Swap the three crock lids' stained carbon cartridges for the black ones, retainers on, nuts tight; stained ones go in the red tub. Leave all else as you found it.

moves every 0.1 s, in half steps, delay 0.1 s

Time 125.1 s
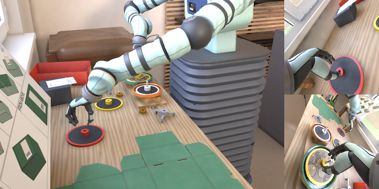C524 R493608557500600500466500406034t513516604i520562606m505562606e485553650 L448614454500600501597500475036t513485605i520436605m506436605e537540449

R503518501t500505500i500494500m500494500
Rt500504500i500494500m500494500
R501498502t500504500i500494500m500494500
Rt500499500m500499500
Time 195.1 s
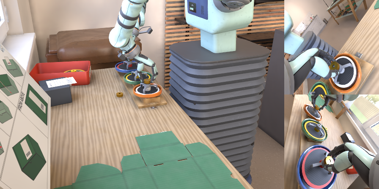C524 R481605596500600500447500415022t511522604i520556606m505558605e505532683 L502605522500600500400500496022t512478604i520443606m505444605e508504491

hold
Lt498483494i498513496m500508497
Rt506522493i498488496 Lt499493498i499505499m500503499
Lt500501500i500499500m500499500
Lt500501500i500499500m500499500
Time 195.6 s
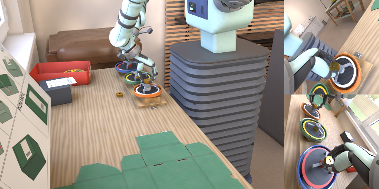C524 R481605596500600500446501416022t511522604i520556606m505558605e505532683 L502605522500600500400500498022t512478604i520443606m504444605e508504492

Lt500502500i500499500m500498500
Lt500502500i500499500m500498500
Lt500505500i500496500m500496500
Lt500504500i499496499m501495500
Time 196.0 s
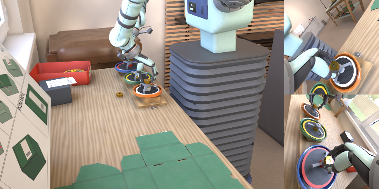C524 R481605596500600500446501416022t512522605i521556605m505557605e505532683 L502605522500600500400500498027t512480604i521440606m504441605e508503492

Li499497499
Lt500501500i500500499m501499500
Li500501500
hold
Lm500501500
hold
